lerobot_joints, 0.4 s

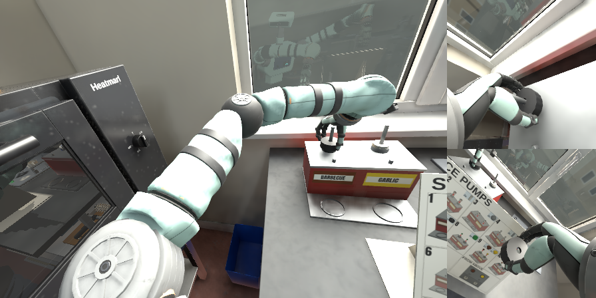R joints 115 71 -82 75 133 -77 18, 633 -240 296, 0 1 -100, 83 56 0, 47, tips 14 9 105, 19 69 105, 6 69 105. L joints 108 50 -91 63 109 -113 140, 677 284 159, 1 -2 -100, -38 -92 2, 53, tips 12 -6 105, 20 -72 105, 6 -72 106. Torso joints 180. Base. Head 54 26. Camera 160 74 498, 43 72 -54, 79 -59 -17
{"right_j1.pos": 115.5, "right_j2.pos": 71.0, "right_j3.pos": -82.5, "right_j4.pos": 75.0, "right_j5.pos": 133.4, "right_j6.pos": -77.0, "right_j7.pos": 18.0, "right_grip.pos": 58, "right_thumb_x.pos": 14.3, "right_thumb_y.pos": 9.1, "right_thumb_z.pos": 104.6, "right_index_x.pos": 19.3, "right_index_y.pos": 69.0, "right_index_z.pos": 105.5, "right_middle_x.pos": 5.6, "right_middle_y.pos": 68.6, "right_middle_z.pos": 105.4, "left_j1.pos": 107.9, "left_j2.pos": 49.7, "left_j3.pos": -90.8, "left_j4.pos": 62.9, "left_j5.pos": 109.2, "left_j6.pos": -113.0, "left_j7.pos": 139.8, "left_grip.pos": 66, "left_thumb_x.pos": 12.2, "left_thumb_y.pos": -5.9, "left_thumb_z.pos": 104.5, "left_index_x.pos": 20.1, "left_index_y.pos": -71.5, "left_index_z.pos": 105.3, "left_middle_x.pos": 5.7, "left_middle_y.pos": -72.4, "left_middle_z.pos": 105.7, "t1.pos": 180.5, "forward.pos": 0.0, "left.pos": 0.0, "turn_left.pos": 0.0, "pan.pos": 53.7, "tilt.pos": 26.0}

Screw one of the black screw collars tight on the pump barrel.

{"right_j1.pos": 115.6, "right_j2.pos": 71.2, "right_j3.pos": -82.5, "right_j4.pos": 75.3, "right_j5.pos": 133.4, "right_j6.pos": -77.0, "right_j7.pos": 18.2, "right_grip.pos": 40, "right_thumb_x.pos": 14.7, "right_thumb_y.pos": 29.3, "right_thumb_z.pos": 101.5, "right_index_x.pos": 18.2, "right_index_y.pos": 57.9, "right_index_z.pos": 104.5, "right_middle_x.pos": 5.5, "right_middle_y.pos": 58.0, "right_middle_z.pos": 102.9, "left_j1.pos": 109.4, "left_j2.pos": 36.1, "left_j3.pos": -96.0, "left_j4.pos": 37.9, "left_j5.pos": 126.0, "left_j6.pos": -129.1, "left_j7.pos": 160.4, "left_grip.pos": 60, "left_thumb_x.pos": 12.5, "left_thumb_y.pos": -4.8, "left_thumb_z.pos": 104.5, "left_index_x.pos": 19.7, "left_index_y.pos": -66.8, "left_index_z.pos": 105.3, "left_middle_x.pos": 5.7, "left_middle_y.pos": -66.6, "left_middle_z.pos": 105.7, "t1.pos": 180.5, "forward.pos": -0.1, "left.pos": 0.0, "turn_left.pos": 0.0, "pan.pos": 53.7, "tilt.pos": 26.0}
